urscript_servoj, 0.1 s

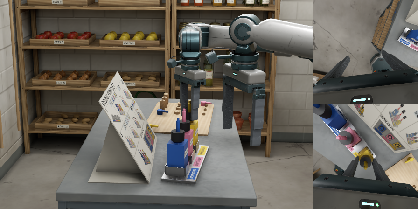R joints 91 42 -85 108 -88 95 -123, 581 -205 144, 0 0 -100, 16 -99 0, 54. L joints 106 42 -94 83 -79 98 -139, 675 311 255, 0 0 -100, 0 -100 0, 128. Torso joints 714. Base. Camera 1323 1401 679, -35 -90 -27, -93 36 0
servoj([1.5837, 0.7272, -1.4882, 1.8856, -1.5360, 1.6532, -2.1420]) # right
rq_move(147) # right
servoj([1.8551, 0.7366, -1.6435, 1.4406, -1.3785, 1.7145, -2.4311]) # left
rq_move(0) # left
set_torso([0.714])
set_base([0.000, 0.000, 0.0000])

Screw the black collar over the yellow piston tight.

servoj([1.5753, 0.7262, -1.4822, 1.8876, -1.5409, 1.6566, -2.4621]) # right
servoj([1.8528, 0.7375, -1.6441, 1.4421, -1.3797, 1.7117, -2.4305]) # left
set_torso([0.715])
set_base([0.000, 0.000, -0.0003])
